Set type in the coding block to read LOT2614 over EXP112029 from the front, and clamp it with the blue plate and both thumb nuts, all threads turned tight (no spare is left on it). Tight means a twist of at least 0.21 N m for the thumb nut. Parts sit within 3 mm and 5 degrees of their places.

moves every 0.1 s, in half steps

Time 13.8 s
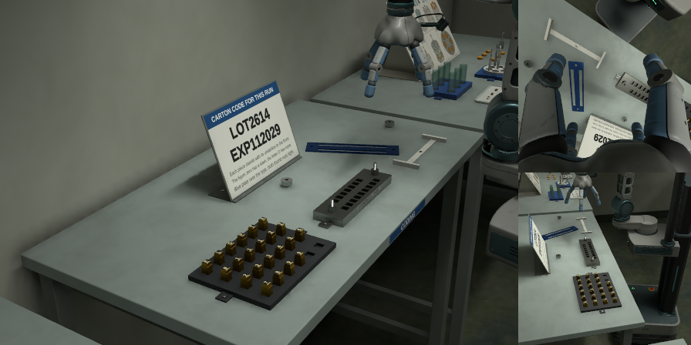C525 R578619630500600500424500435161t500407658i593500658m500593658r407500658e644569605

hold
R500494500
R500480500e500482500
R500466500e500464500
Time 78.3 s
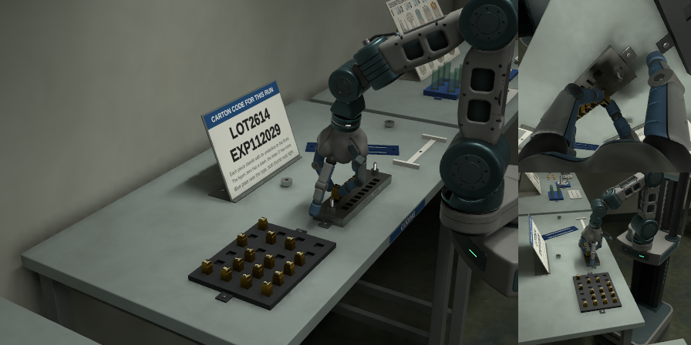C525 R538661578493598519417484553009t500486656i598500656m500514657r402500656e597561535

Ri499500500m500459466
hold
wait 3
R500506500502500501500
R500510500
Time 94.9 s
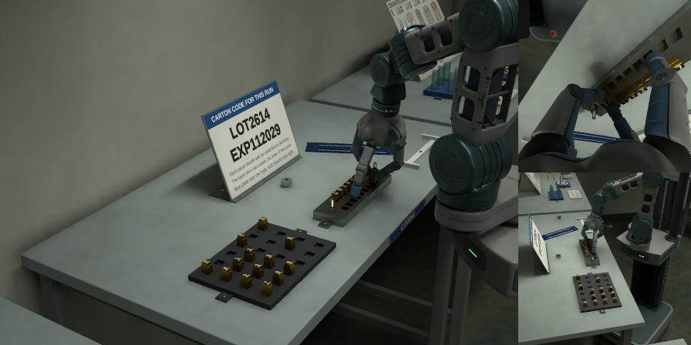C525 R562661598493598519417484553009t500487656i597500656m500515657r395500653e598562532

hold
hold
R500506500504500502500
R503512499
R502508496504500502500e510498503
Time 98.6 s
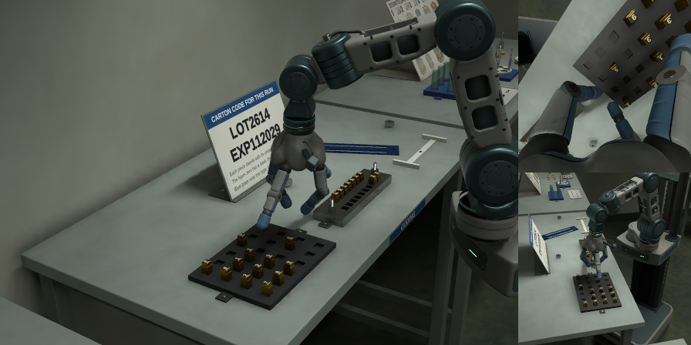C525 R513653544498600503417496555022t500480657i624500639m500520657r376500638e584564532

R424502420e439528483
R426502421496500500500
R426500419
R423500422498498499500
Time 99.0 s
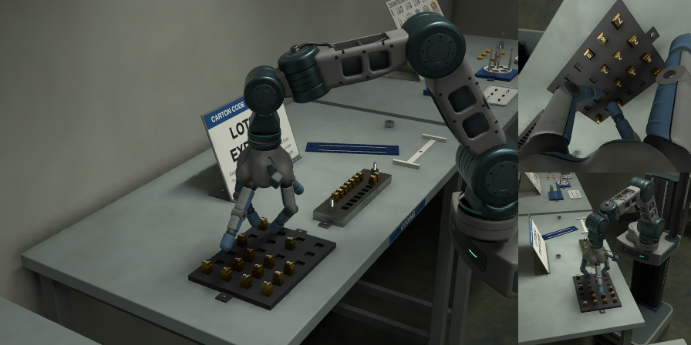C525 R497653526499600502417498556022t500480657i624500639m500520657r376500638e570571528

R424502420498498499500
R426508421496500498500
R433520429
R453542455
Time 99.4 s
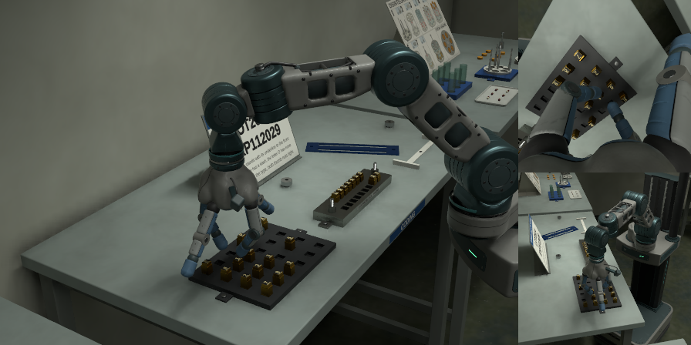C525 R483656510501600501417500555022t500480657i624500639m500520657r376500638e554581523

R477560479
R493552496
R497534501
R499516502
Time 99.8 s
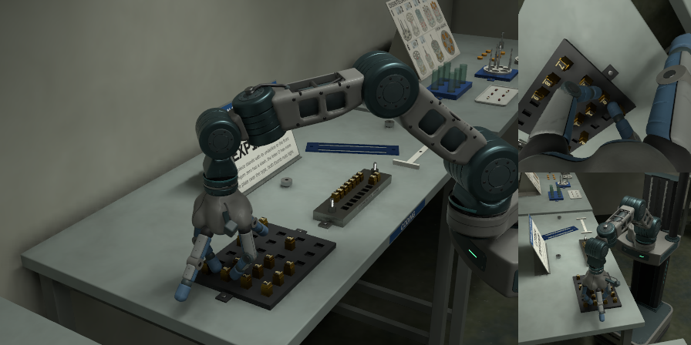C525 R481666509500600500417500555022t500480657i624500639m500520657r376500638e550585522

hold
hold
hold
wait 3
Rt500504500m500495500
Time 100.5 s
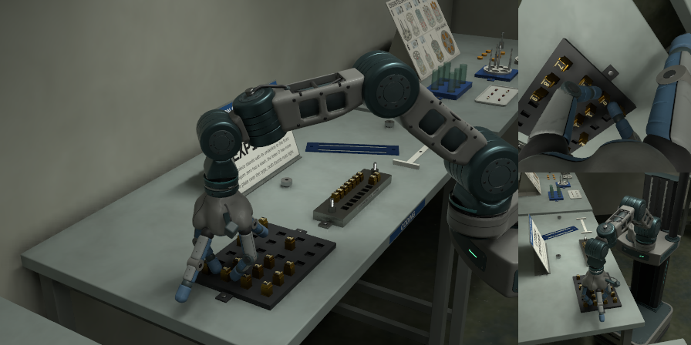C525 R481666509500600500417500555022t500480657i624500639m500520657r376500638e550585522

R500502500
Rt500504500
Rt500504500m500495500
Rt500501500m500499499
R502496501t500511494i499500501m500483490r502500501
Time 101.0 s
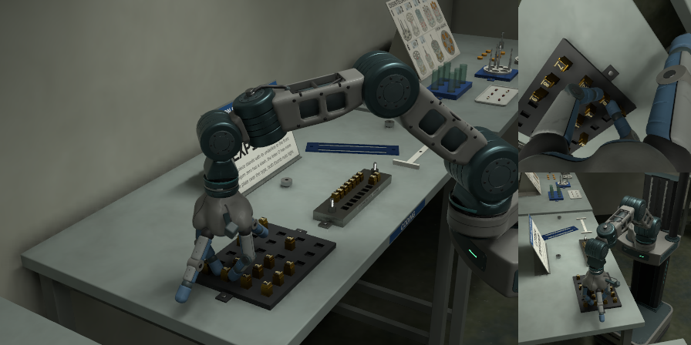C525 R481666509500600500417500555014t500484658i624500639m500516658r376500638e550585522

R502486501t500521486i496500504m500468477r505500504
R499472502t500527481i493500506m500459467r507500506
R499452502i493500506r507500505
R504440504i493500506r507500505
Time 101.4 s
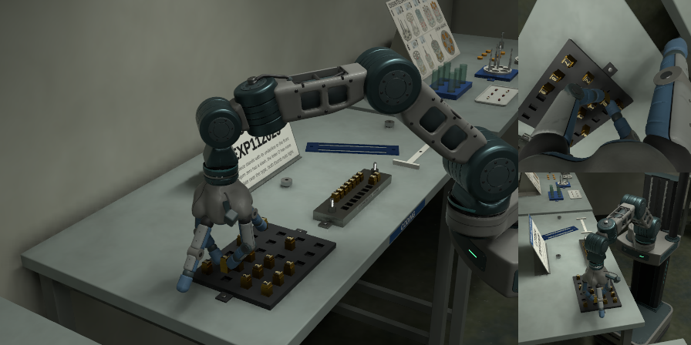C525 R481659509500600500417500555009t500487655i617500644m500514657r383500644e551584522

R525442526i493500505r507500505
R546454552502500501500t500524484i493500505r507500505
R564472570504500502500r507500505e569456510
R572490576506500501500i494500504r507500505e573458510
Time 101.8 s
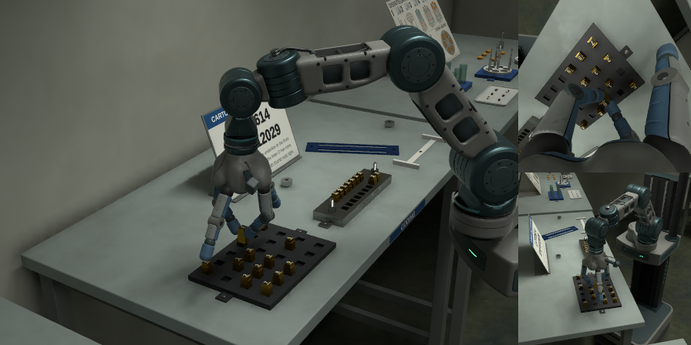C525 R491651520498600501417498555009t500487655i610500649m500514657r391500650e561575525

R575500578506500501500i494500504r507500504e572460513
R574500581506500501500r508500504
R575500582507500499500
R576500580509500500500r506500503
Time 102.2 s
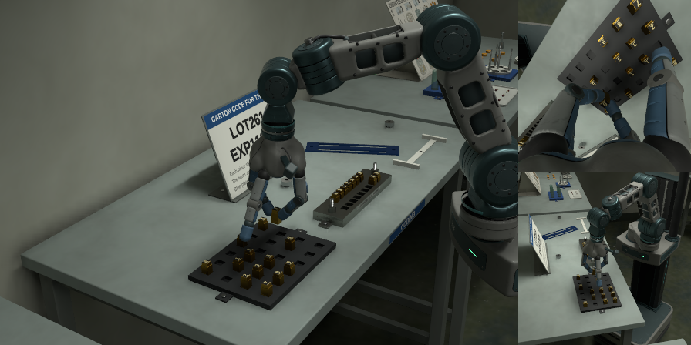C525 R507651537497600506417495555009t500487655i605500653m500514657r399500654e576568528

R574500581
R574500579506500501500
R574500579506500501500
R574500579506500501500
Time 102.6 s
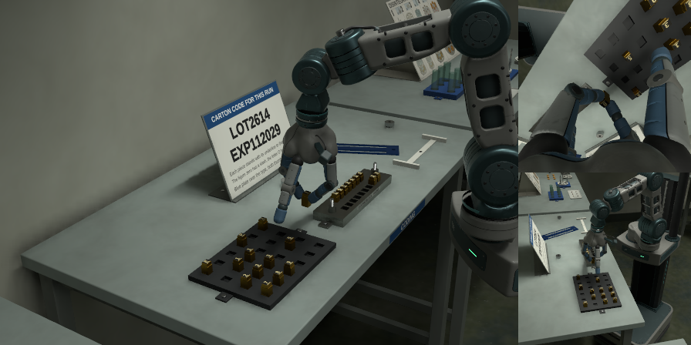C525 R523651554496599509417491555009t500487655i605500653m500514657r402500656e590563531

R574500581507500499500
R574500581507500499500
R574500579506500501500
R574500579506502501500
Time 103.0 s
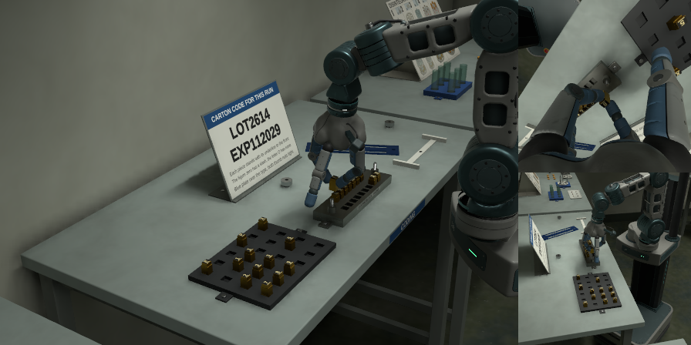C525 R538651571494599513417488554009t500487655i605500653m500514657r402500656e600561530

R574500581506502501500
R572500580506500501500
R573502579507500499500
R569510572507500499500
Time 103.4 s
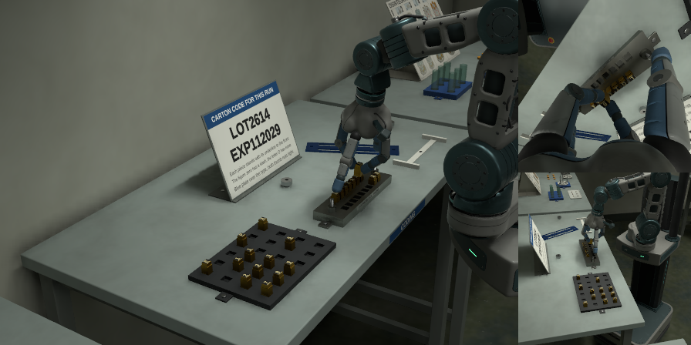C525 R553652588493598517417485553009t500487655i605500653m500514657r402500656e604561528

R551530554
R530548533
R513546515
R503530504
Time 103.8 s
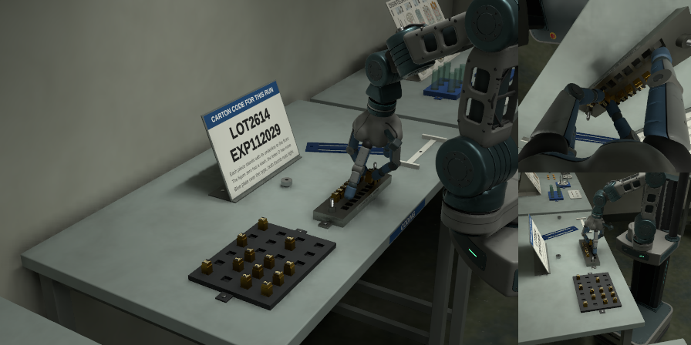C525 R559660594494598518417485553009t500487655i605500653m500514657r402500656e600561530

R500514500502502501500
hold
R500500500
hold
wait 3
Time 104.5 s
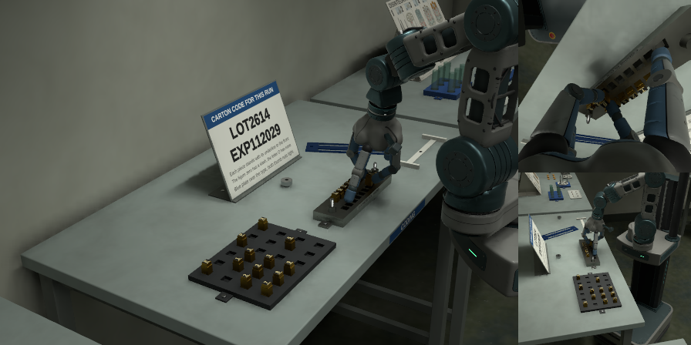C525 R559661594493598519417484554009t500487655i605500653m500514657r402500656e600561531

R500504500
R500510500503500499500i501500499m500460466
R499508497
R500504496
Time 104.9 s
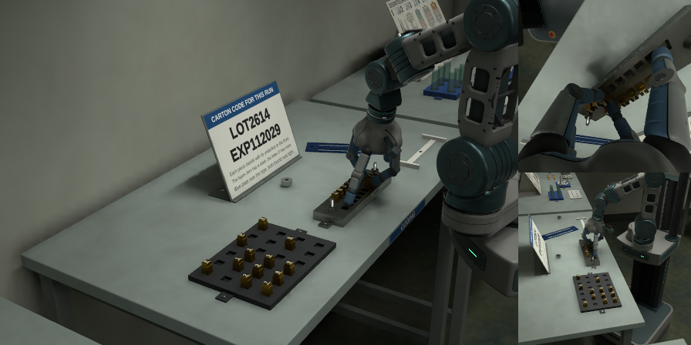C525 R559663594494598520417483554009t500486656i605500652m500514656r402500656e600561531

R501500494498500499500i497500501m500460467
R502500496496500500500
R500502500487500498500i495500502
R500504504481500497500i495500503
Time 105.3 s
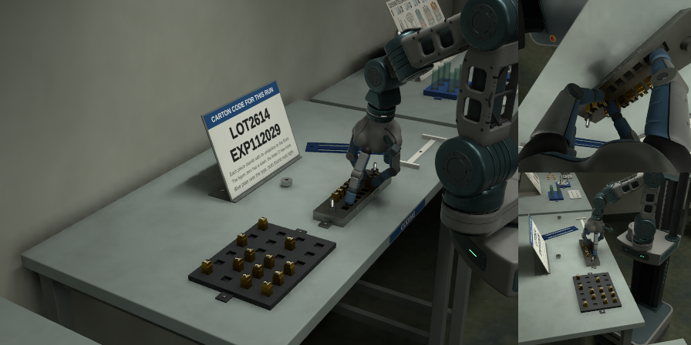C525 R559663594494599515417487555009t500487655i601500654m500514656r402500656e599561532

R501508507480498499500
R501508507483498503500
R502506505
R501502503
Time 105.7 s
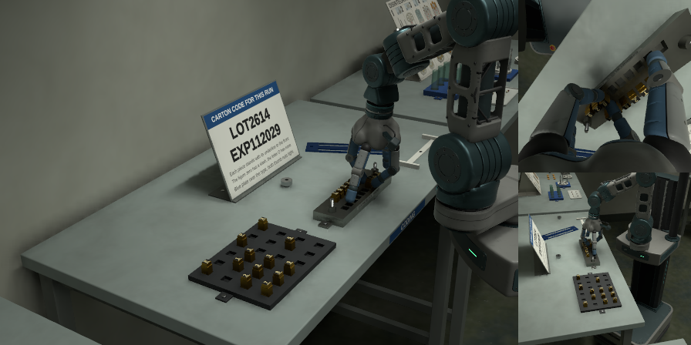C525 R559664595493600506417492555009t500486656i598500656m500514656r402500656e594561538

hold
Ri501500499
Rt500518489m500468477
R500500500t500506497i501500500m500488494
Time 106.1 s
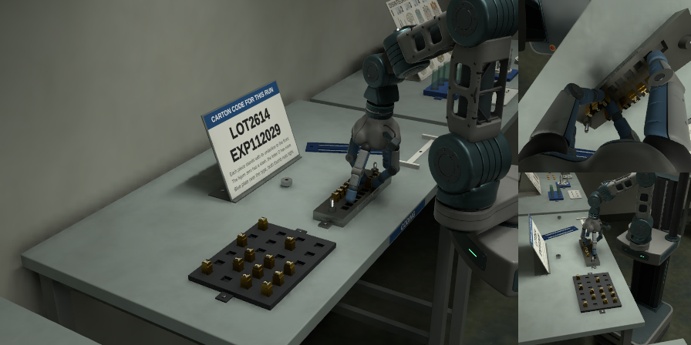C525 R559664595493600506417491555010t500486656i599500655m500514656r402500656e594561538

R500502500t500499500i500500501m500501500
Rt500497500i499500501m500503500
hold
R500492500i500500499
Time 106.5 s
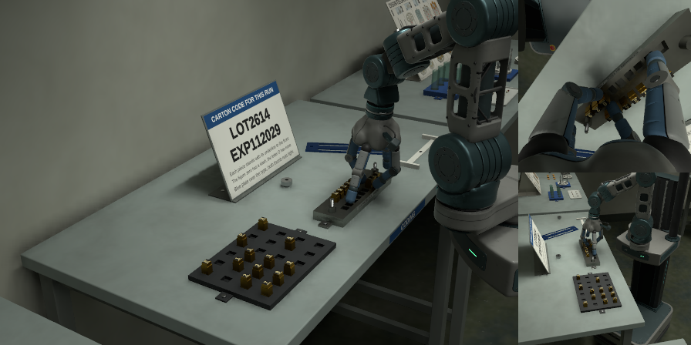C525 R559664595493600506417491555016t500483656i598500656m500517657r402500656e594561538

R498478499i500500499
R496458494t500501500
R489444486t500499500i511500493m500502500r488500493
R469454460t500498501i517500490m500502501r482500490
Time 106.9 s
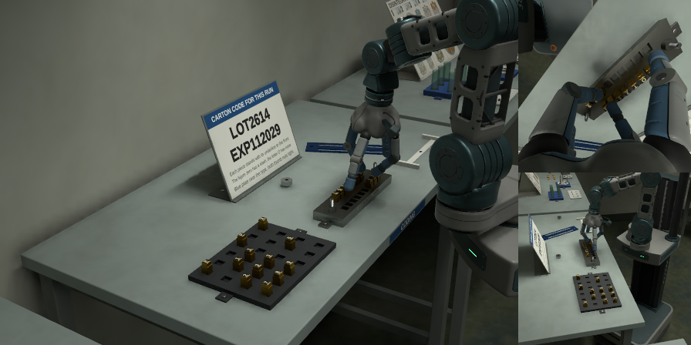C525 R558655592493600506417491555016t500483656i603500653m500518657r398500653e597561534

R449476432498500499500i518500489m500502501r480500488
R436492417496500498500t500498502i516500489m500502501r484500489
R435498414t500498501i511500491
R434500416498500499500r494500494
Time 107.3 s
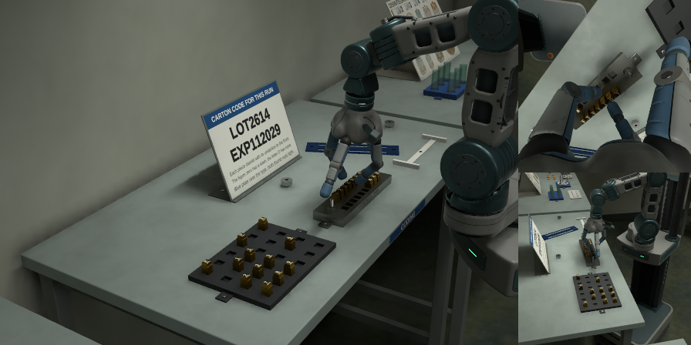C525 R545653575495600505417493555021t500480658i621500641m500520657r380500641e601561531

R435500414498500499500r496500496
R435500414496500498500i502500498
R434500416
R434500416
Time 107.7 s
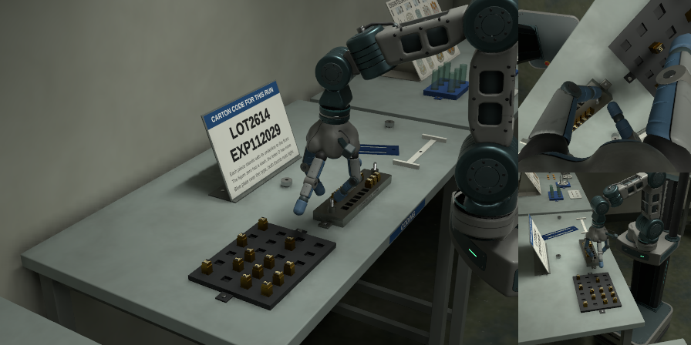C525 R531653557497600504417495556022t500480657i624500639m500520658r377500639e597561532

R435500414498498499500
R435500414
R434502416496500500500
R434500416496500500500
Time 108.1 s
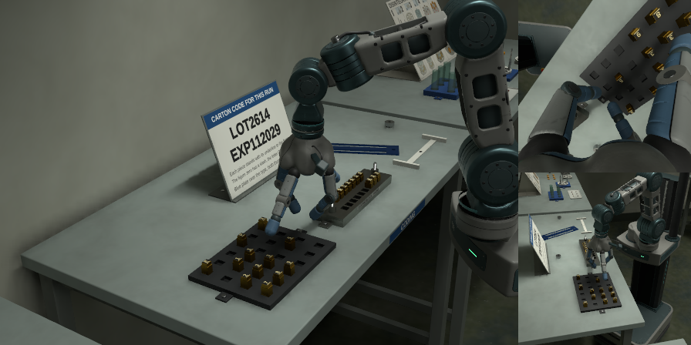C525 R517653539498600503417497556022t500480657i624500638m500520658r376500639e588563531

R434500416
R433500415
R434500416498500499500
R434500416496500498500
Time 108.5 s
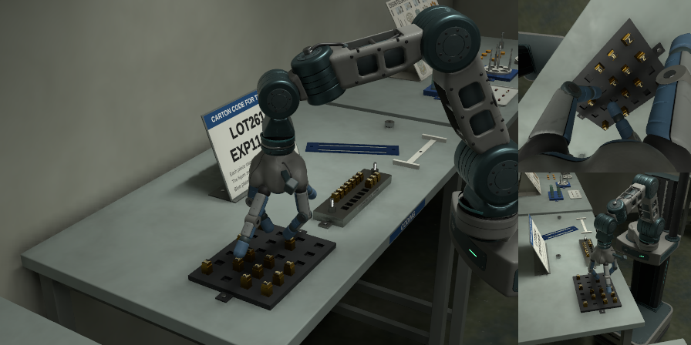C525 R504653520499600502417498556022t500480657i624500638m500520658r376500639e575568526

R434502418
R438512422497498501500
R445524430497498501500
R462544454
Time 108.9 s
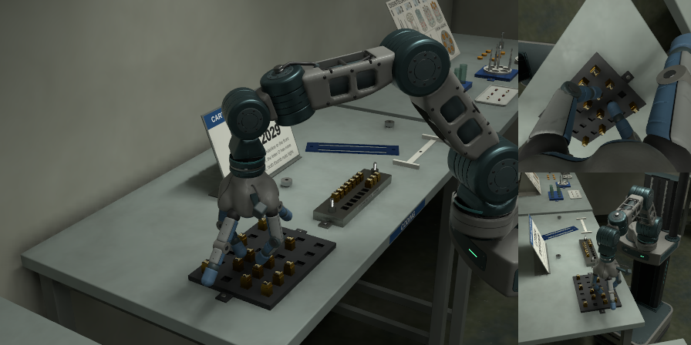C525 R492657504500600501416500555022t500480657i624500638m500520658r376500639e561576521

R481558479497500501500e476530486
R495550497
R500532500
R501514503
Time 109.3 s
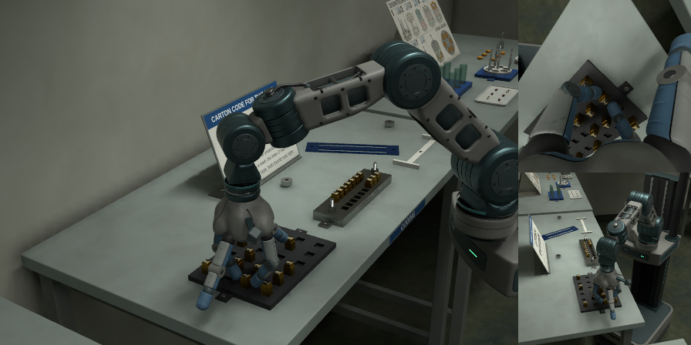C525 R490666503500600500417500555022t500480657i624500638m500520658r376500639e558580519

hold
hold
hold
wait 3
R499502502t500505500m500495500
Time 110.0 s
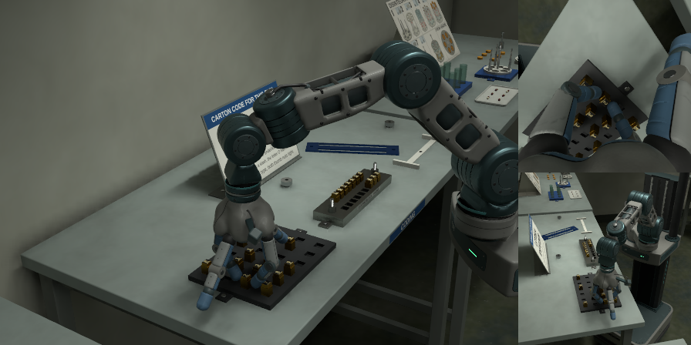C525 R490666503500600500417500555022t500480657i624500638m500520658r376500639e558580519

R497504501
Rt500505500m500495500
Rt500505500m500495500
Rt500506497m500491495
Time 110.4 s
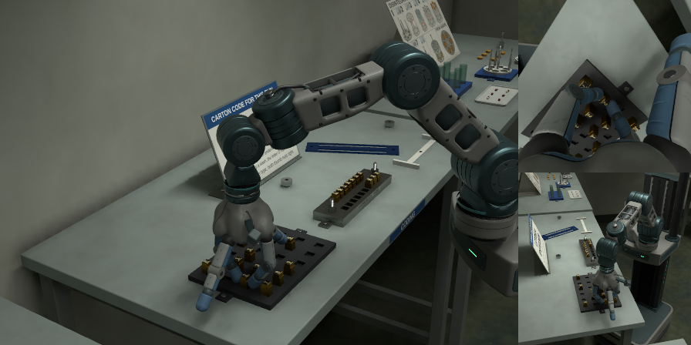C525 R490666503500600500417500555013t500485658i624500638m500516658r376500639e557580519

R500496500t500516490i497500503m500475484r503500502
R500484500t500525482i494500505m500461470r506500505
R500470500t500527481i493500506m500459467r507500506
R501450503i493500506r507500505
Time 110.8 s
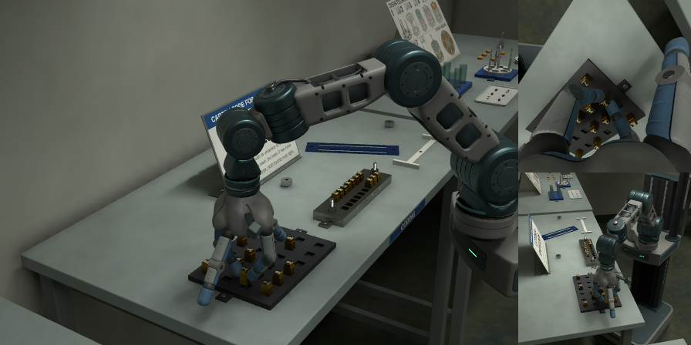C525 R490662503500600500416500555009t500487656i618500643m500515657r382500643e558580519

R504438509i493500505r507500505
R525440535502500501500i493500505r507500505
R548456562504500500500i493500505r507500505
R564476579506500501500i493500505r507500505
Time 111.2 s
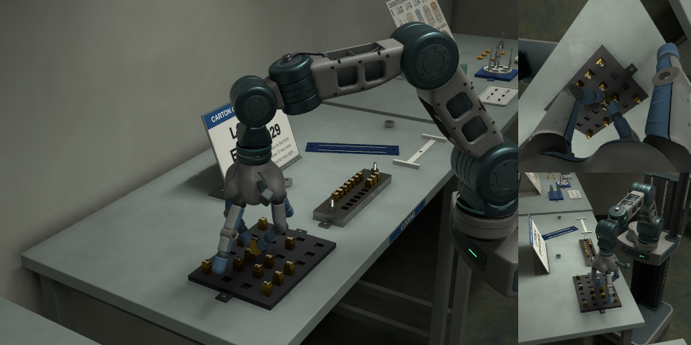C525 R497651512499600502417498555009t500487656i610500649m500515657r390500649e565573522

R566492587506500501500i493500505m500459467r507500504
R570500588506500501500t500525483i495500503r507500504
R569500590506500501500i499500500r507500504
R569500590506500501500i502500499r507500504
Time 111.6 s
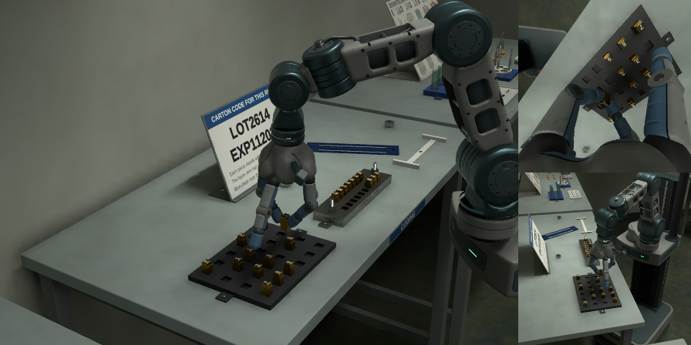C525 R511651530497600505416495555009t500487656i605500652m500515657r398500654e580566527

R569500590508500502500i499500500
R571500591509502500500i497500502m500459466
R572500589507500499500i499500501
R569502590506500501500i498500501
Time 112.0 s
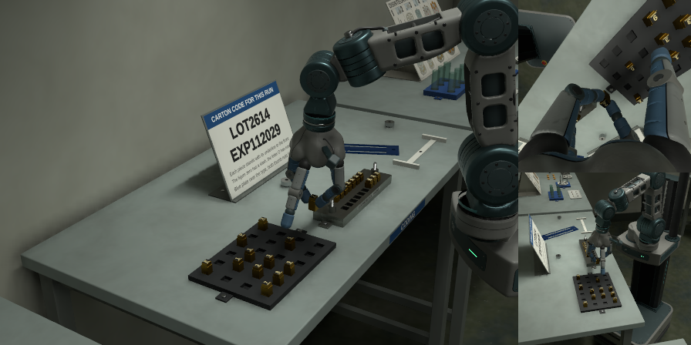C525 R526651549496599509417491554009t500487656i605500653m500515657r402500656e593562530

R569502590506500501500i500500499
R569500590507500499500i502500499
R569500590507502499500i499500500
R569500590508502502500i496500502
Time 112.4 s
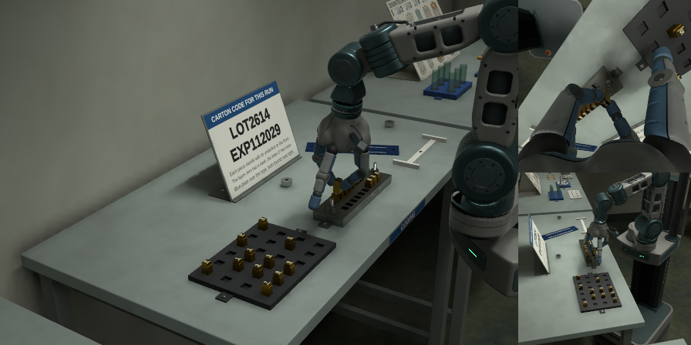C525 R540651568495599514417488554009t500487656i605500653m500515657r402500656e603561530

R569500590508500502500i499500501
R570502588506500501500i498500501
R566508584506500501500
R548528564i501500499
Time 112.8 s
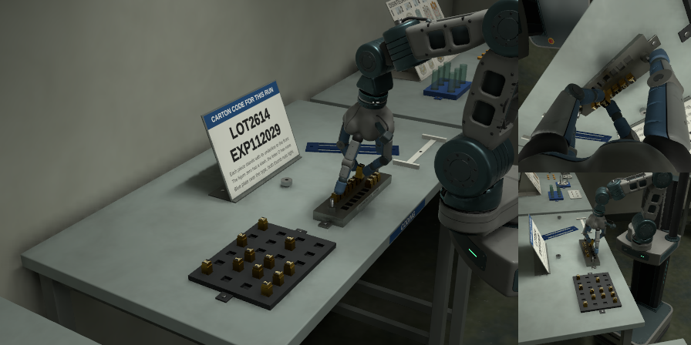C525 R554652586493598518417484554009t500487656i602500654m500515657r402500656e606562527

R531548540i500500499
R514548521503502499500i499500500
R504532506i497500501
R501516498i495500502
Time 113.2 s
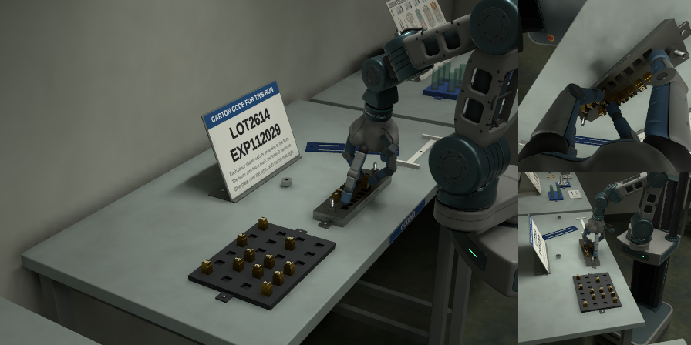C525 R557661590493598519417484554009t500487656i601500654m500515657r402500656e602562530

hold
hold
hold
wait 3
R499504502502498501500
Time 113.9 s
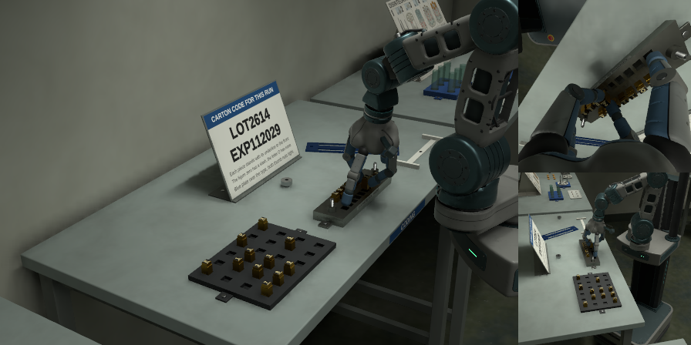C525 R556661590493598519417484554009t500487656i597500655m500515657r402500656e602562530

R499508502
R500508500502498501500
R502504496
R503500495
